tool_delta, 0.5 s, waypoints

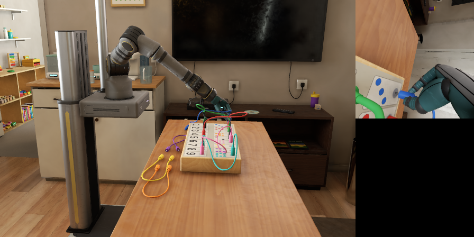R 221 376 1393, 43 78 -45, 72 0 70, 2, tips 13 28 104, 13 48 105, 5 38 52. Base. Camera 465, 0 26 97, 100 0 0

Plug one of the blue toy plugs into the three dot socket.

R507497505500500500498t504526488i506474486m500500500 B500500500
